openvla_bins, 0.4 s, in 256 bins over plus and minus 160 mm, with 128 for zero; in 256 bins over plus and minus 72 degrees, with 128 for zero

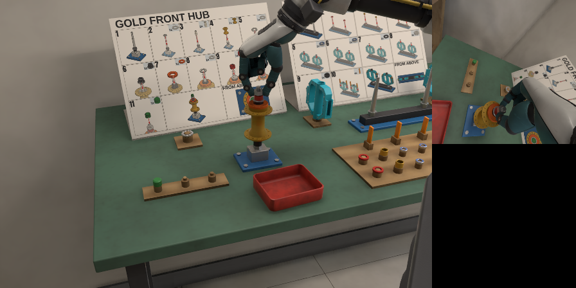R 86 -108 781, 4 86 50, -99 -4 16, 3, tips 15 35 124, 16 61 125, 6 44 65, -9 41 58, -21 41 52. Base. Camera 458, -4 -87 -50

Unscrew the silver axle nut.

127 128 128 126 70 95 0 128 127 128 128 127 128 128 129 127 127 129 127 128 128 128 128 128 128
